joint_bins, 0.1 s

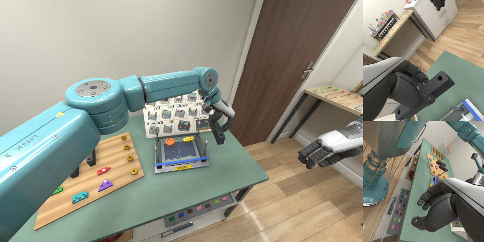R joints 84 82 -69 102 125 -87 -71, 383 -369 232, 0 0 -100, -3 100 0, 26, tips 16 26 125, 24 67 126, 6 68 126. L joints 102 -5 -95 53 110 -60 -25, 537 -117 209, -2 11 -99, -20 97 11, 19, tips 15 -28 125, 24 -62 126, 6 -63 125. Torso joints 311. Base. Head 4 39. Camera 152 6 557, 77 6 -63, 7 -100 0

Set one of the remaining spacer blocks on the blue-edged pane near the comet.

128 128 128 128 128 128 128 70 128 128 128 128 128 128 128 128 128 128 133 127 134 125 130 132 10 128 128 128 128 128 128 128 128 128 128 128 128 128 128 128
